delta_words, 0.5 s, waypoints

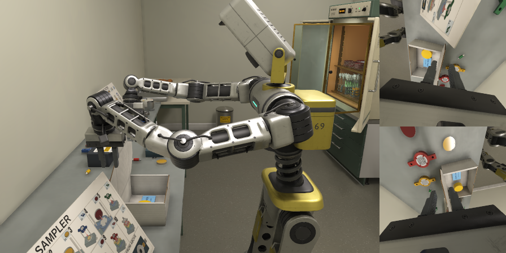R -255 425 1285, -1 93 -37, 100 0 -1, 30. L -259 416 941, 0 98 18, -100 0 1, 30. Base. Camera 687, 0 30 95, 100 1 0

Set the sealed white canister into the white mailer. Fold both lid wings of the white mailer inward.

R down 55 near 23 tipaway 0 L down 59 away 11 B500500500
